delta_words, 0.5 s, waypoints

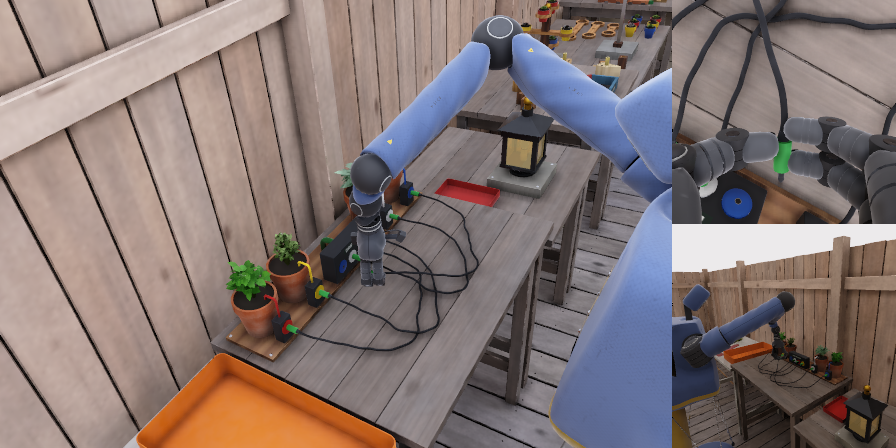R -8 988 1133, 3 99 14, -16 14 -98, 4, tips 0 -15 157, 15 9 160, -15 14 160. Base. Camera 1913, -7 58 81, 99 12 0

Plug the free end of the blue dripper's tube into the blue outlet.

R left 36 down 24 away 34 tipaway 2 cw 21 tipright 1 close 4t500525482i500478485m500478486 B500500500
